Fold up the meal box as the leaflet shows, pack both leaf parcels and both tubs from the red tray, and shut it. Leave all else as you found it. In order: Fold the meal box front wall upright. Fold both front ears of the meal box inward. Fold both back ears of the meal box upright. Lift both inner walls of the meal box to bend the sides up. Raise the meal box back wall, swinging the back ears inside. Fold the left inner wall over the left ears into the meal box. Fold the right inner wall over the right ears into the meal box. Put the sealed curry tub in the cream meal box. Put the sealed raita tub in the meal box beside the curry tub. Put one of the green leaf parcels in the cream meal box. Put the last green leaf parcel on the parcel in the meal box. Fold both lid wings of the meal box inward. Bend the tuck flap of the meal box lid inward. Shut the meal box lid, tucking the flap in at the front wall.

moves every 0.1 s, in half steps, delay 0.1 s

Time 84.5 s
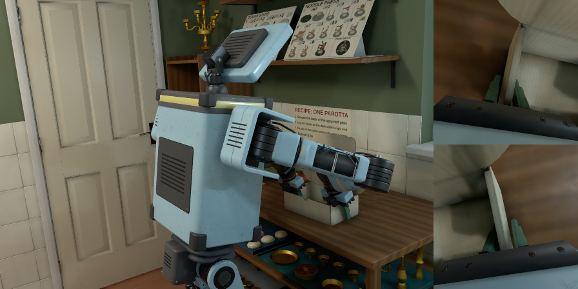C512 R615656619533592522559499419025e611587534 L579655668533592523558500418024e505588704

R505480503 L502478504
R503482502e502486497 L502480501
R500494500
hold
hold
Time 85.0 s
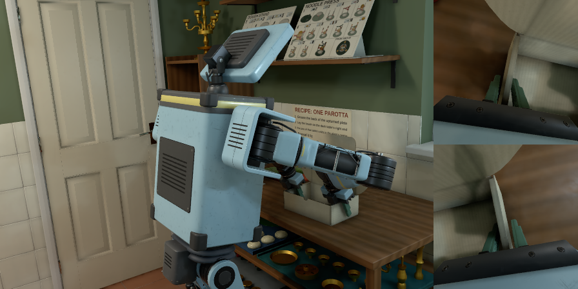C512 R615653620536590524558498419025e611585533 L580651669535590525558500419024e505586705

hold
hold
L498508499
R499508497 L497510498
hold
hold
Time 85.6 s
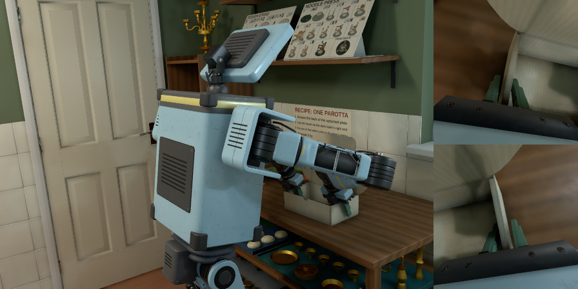C512 R615653620536590524558498419025e611585533 L579652668535590526558501419024e504587704

hold
R497478501500500500503 L497480501500500500503e501482506
R497452501 L497452501
R500426500 L500426500
R496418495498500503511 L497420498498500503506
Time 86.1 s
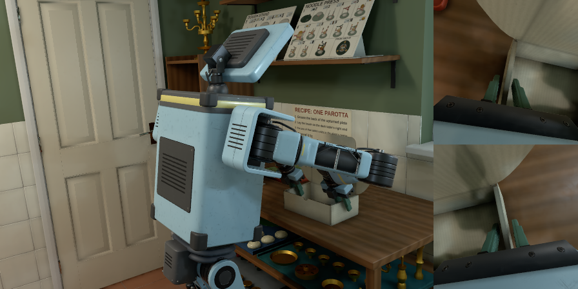C512 R615643620536590524558498419028e613581532 L579642668536590526558501418027e505581706

R488402478496502507500e513448482 L485418493497502505500e499456513
R477396457493502512511e512440470 L469426485495502508505e495458516
R477394438491502514500e510440454 L454432483494502510500e488464516
R483400425490502515511e505444444 L446440485494502510506e482468517
R491404416490502515500e498446435 L439448488494502510500
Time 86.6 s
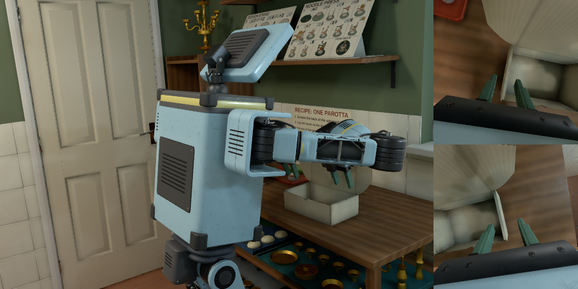C512 R611616607528594519557499418061e615566522 L570622665530593521556501417044e502571710

R495408411489504514511 L431454489494502510505
R498410406489504514500 L425460491494502510500
R501414406489502514511 L422466493494502510506
R503418402490502515500 L419472494492502509500
R505424406491502514500 L422478496494502510500
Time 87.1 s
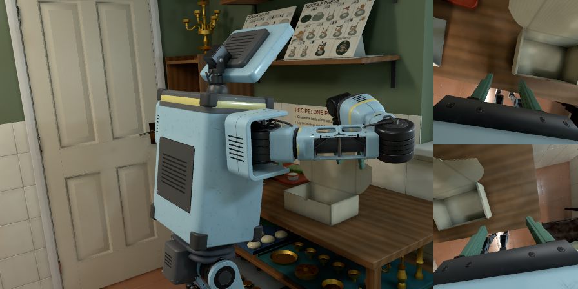C512 R611591583517598510556499417083e611554503 L550611663523596515554500416055e491566716

R502452440493502507500 L450490497
R501484479495502504500
L499504502
hold
hold
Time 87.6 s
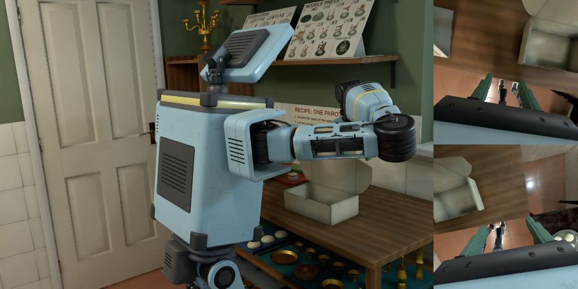C512 R611585575513599507555499416083e609552498 L544610663520597514554501416055e488565717

hold
R501500498 L501498498
R503498499 L503496499
hold
L500500500
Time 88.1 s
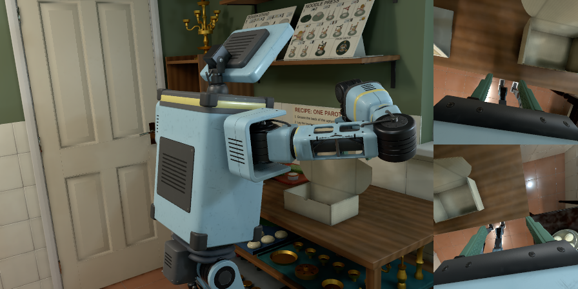C512 R611585575513599507555498416083e609552497 L544609663520597514554501416055e488564717

hold
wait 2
B500503506
B501507514
L498500503498500499500 B502512524
B502516533
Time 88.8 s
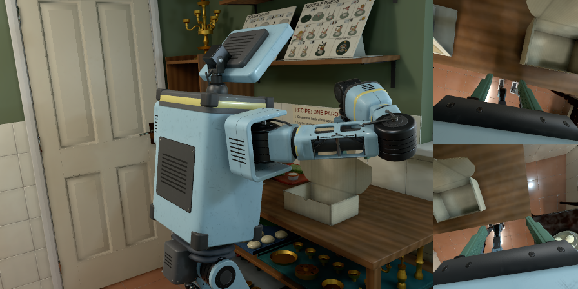C512 R611585581512599507558499418083e611552504 L540609666520597514557501418055e482564719

R498500503 B503521542
B503525549
B503528555
B503531562
B503533568
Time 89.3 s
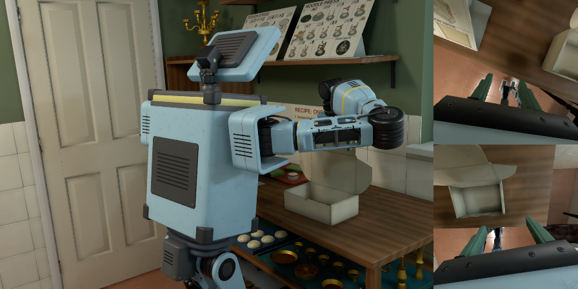C512 R602585615511599509572499431083e617552539 L516609685517597518571500430055e449564726

B503535572
B504537574
B504538575
B503538577
B503538578
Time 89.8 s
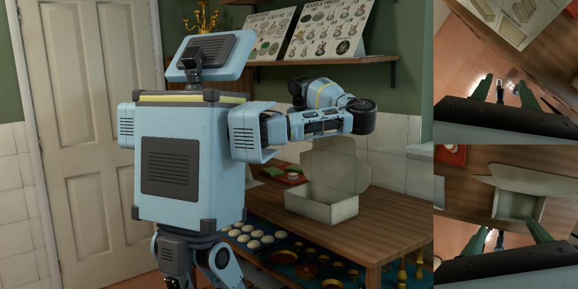C512 R578585661508599512588499453083e614552592 L477609704512597521588500452055e401564724

B503538576
B504537573
B504534569
B503532565
B503529559
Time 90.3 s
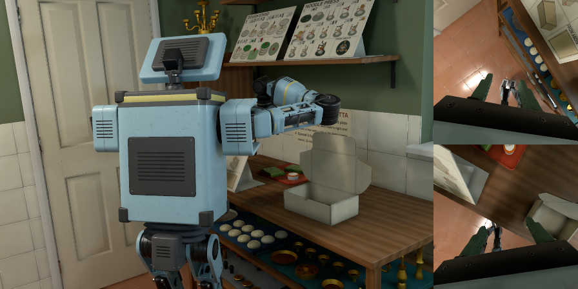C512 R544585696505599513598498479083e597552639 L435609711506597524597500477055e357564710

B503526552
B503523546
B502519537
B502514529
B501509520
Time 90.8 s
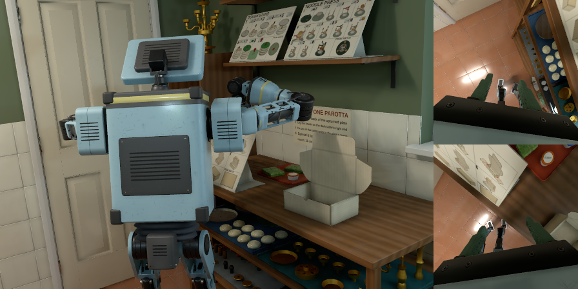C512 R520585712503599514600498494083e582552664 L409609710502597524600500493055e333564696

B501505511
hold
hold
hold
hold
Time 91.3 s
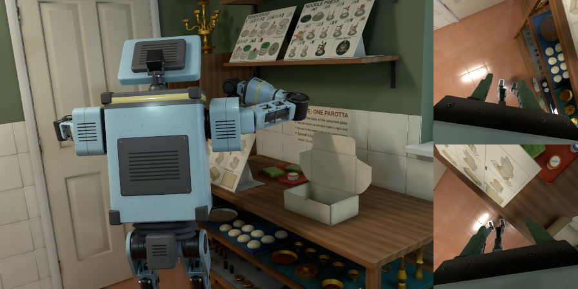C512 R518585714502599514600498496083e580552667 L407609709501597524600500495055e330564695

hold
R547500514498510500500
R594502529498518502500
R614502534498522504500
R614504534498522502500
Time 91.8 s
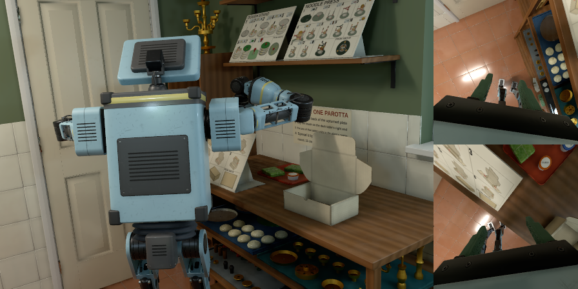C512 R533585719502599513599500485083e584554659 L407609709501597524600500495055e330564695

R610506537498522500500
R606510541496522500500
R606516547496522500500
R603524551498522500500e498500504
R597534557498522500500
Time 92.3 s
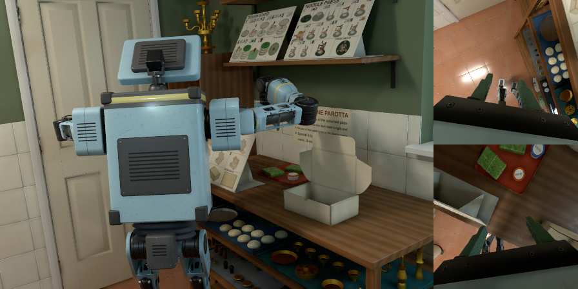C512 R562589730503600509594500465083e586555655 L407609709501597524600500495055e330564695

R587542562500522500500
R577556566498522500500
R567566567498522500500
R557578563500520500500
R549590554500516500500
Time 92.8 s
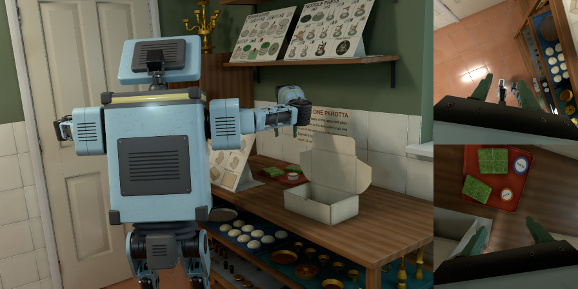C512 R583604746503600506585501447083e580559666 L407609709501597524600500495055e330564695

R536604540500510498500
R526610531e476534531
R515614521e479538523
R507608512e481540517
R500572506
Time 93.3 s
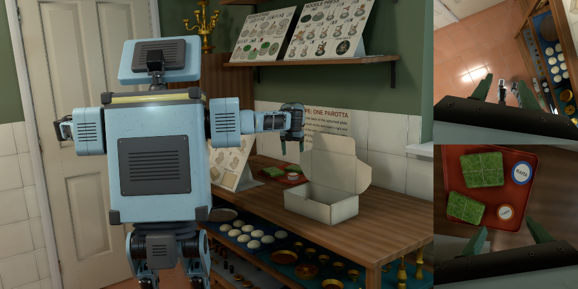C512 R589633753504600505583500444083e574569675 L407609709501597524600500495055e330565695

R498524504
hold
hold
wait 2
R498500502
hold
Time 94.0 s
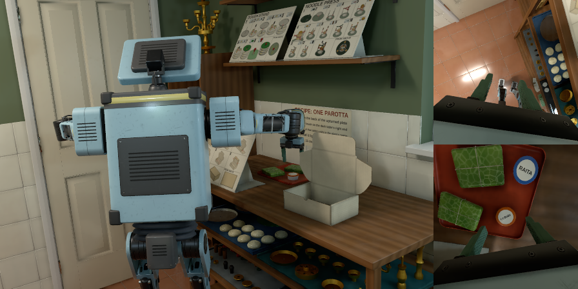C512 R589636754504600506583500444083e573570675 L407609709501597524600500495055e330564695

hold
hold
R498530500
R496560498
R496574498
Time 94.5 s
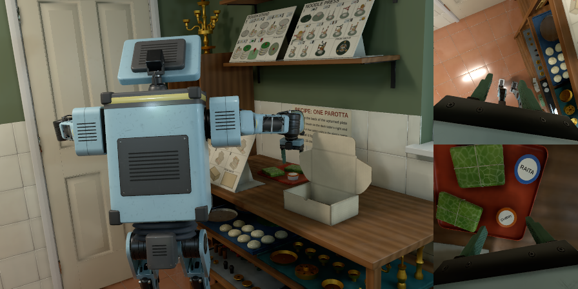C512 R589642753504600506583500444083e572573676 L407609709501597524600500495055e330564695

R498566500
R498552500
R500536500500500500467
R500518500
R500508500
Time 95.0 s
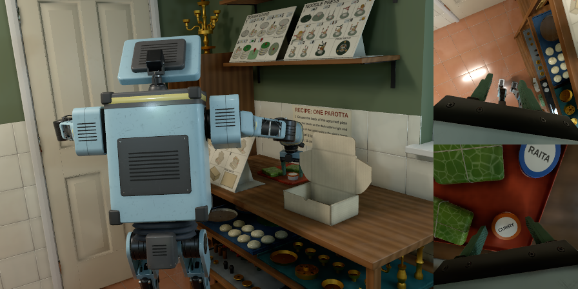C512 R588654753504600505583500444067e568579678 L407609709501597524600500495055e330564695

R500504500
hold
hold
R500448500500500500492
R500394498
R500362496e537436476
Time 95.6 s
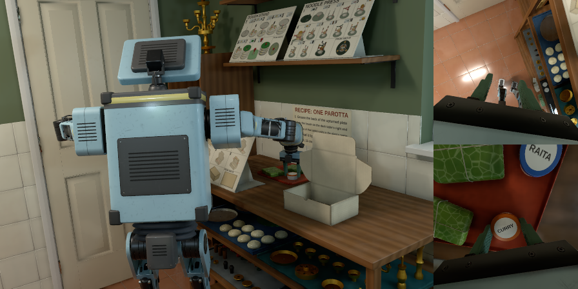C512 R588648754504600506583500444057e572575676 L407609709501597524600500495055e330564695

R494368490e529438481
R485372485500490500500
R475376475500478500500
R464380462498468502500
R453390450498462502500
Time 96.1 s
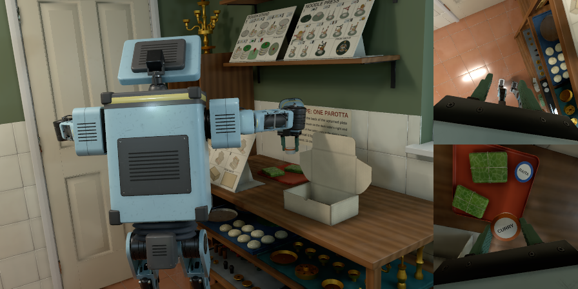C512 R584613749504600507588500453057e580561667 L407609709501597524600500495055e330564695

R443402439498460500500
R434410431500458500500
R428420424498458500500e522474453
R430430425498462500500
R456456452498476500500
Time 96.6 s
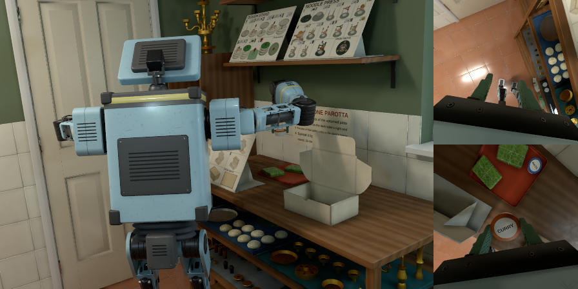C512 R568589732501600507599499488057e586554655 L407609709501597524600500495055e330564695

R483486483
R498500500498498502500
hold
hold
hold
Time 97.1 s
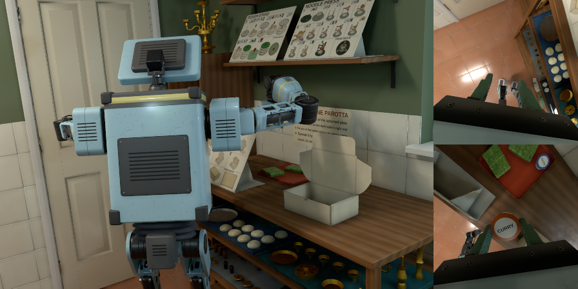C512 R564585728500600507600500495057e586554654 L407609709501597524600500495055e330564695

hold
B501501497
B503504488
B505508476
B509512463
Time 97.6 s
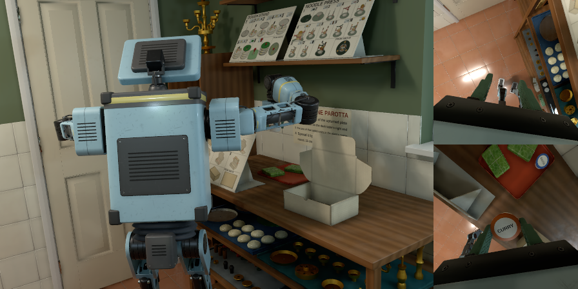C512 R566585726500600507600500493057e586554651 L408609711502597525600500493055e331564700

B512516451
B514519441
R498500502 B516521434
B518523429
B519525424
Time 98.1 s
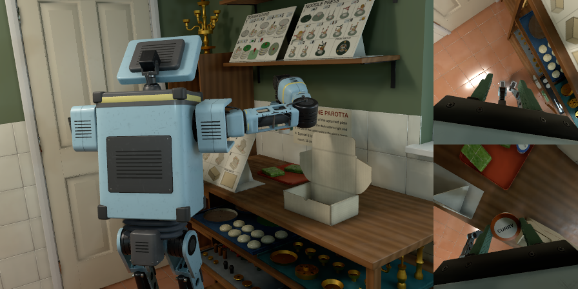C512 R575585707502600507596500473057e579554628 L418609725507597524596500473055e341564732

B519525422
B519524423
B518523428
B517522433
B515520439
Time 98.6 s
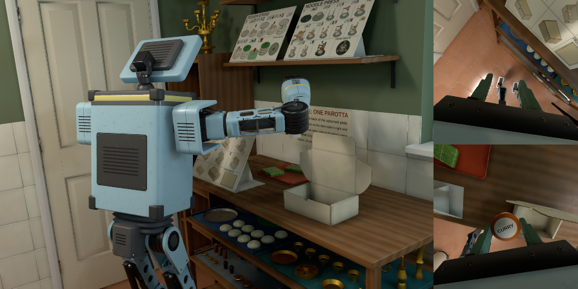C512 R581585680504600506585500447057e563554602 L435609740513597521585500447055e364564768

B513516448
B510513459
B507510471
B503505484
hold
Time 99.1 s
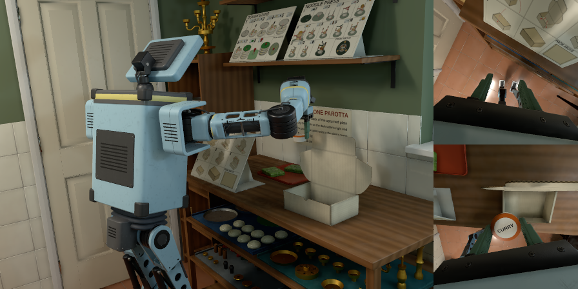C512 R582585664504600505575500434057e553554592 L447609747516597518575500434055e378564783

hold
hold
hold
hold
hold
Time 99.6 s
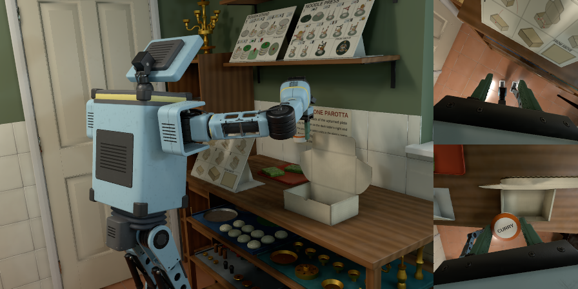C512 R582585663504600505575500434057e553554592 L447609746516597518575500434055e378564783

hold
R533522471500506500500
R566546442500510500500
R580556427500512500500
R580558427501512499500
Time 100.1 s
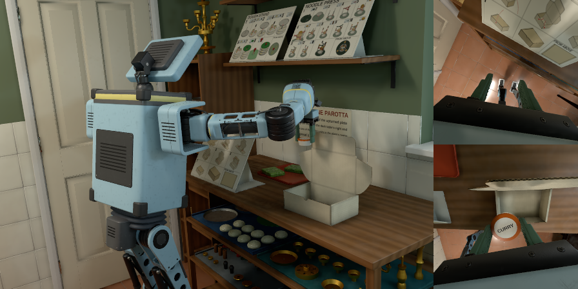C512 R591592655504600505572500430057e551556586 L447609746516597518575500434055e378564783

R573564435501514499500
R567576440499514499500
R558588448499512499500
R548598458500512500500
R533608471501512499500
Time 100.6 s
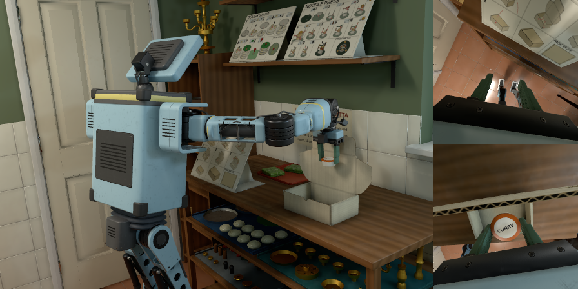C512 R609612639505600504563500422057e550561583 L447609746516597518575500434055e378564783

R521614484500510497500e502520509
R509616495
R503614500500502500500
R499608501
R500590503
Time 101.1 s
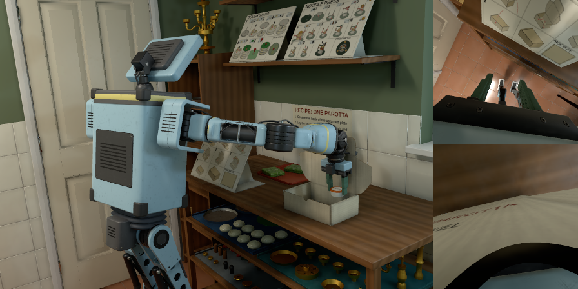C512 R612642635505600504558500419057e551569588 L447609746516597518575500434055e378564783

R499566501
R499542501
R500520500
R500506500
hold
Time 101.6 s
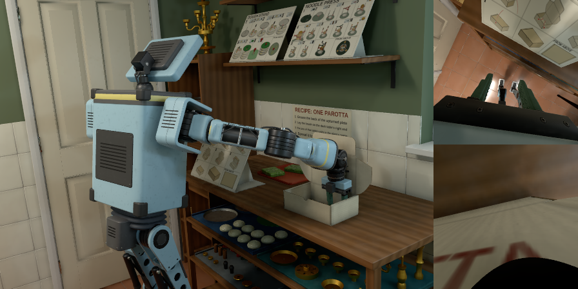C512 R612655636506600504558500419057e551573591 L447609746516597518575500434055e378564783

hold
R500504500500500500511
hold
hold
hold
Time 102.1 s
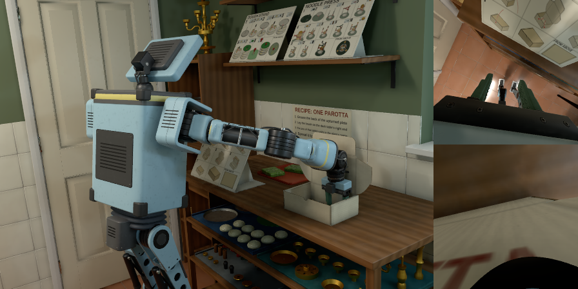C512 R612656636506600504558500419068e551573591 L447609746516597518575500434055e378564783

R500490500
R500450500
R500406500
R499384501
R496384501
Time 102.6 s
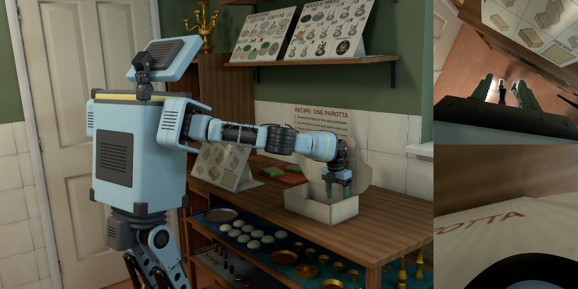C512 R612639636506600504558500419068e550567586 L447609746516597518575500434055e378564783

R490386506e497462481
R482386513500498500503
R472390525500492500500
R461396534500488500503
R448408546500486500500
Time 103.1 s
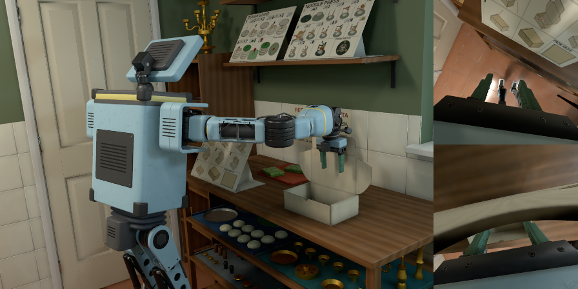C512 R606609641506600505562500422075e550559582 L447609746516597518575500434055e378564783

R437418553500484500504
R430430560500484500500
R427438565501486501504
R424440568501486501500
R428446564500486500500e511482530
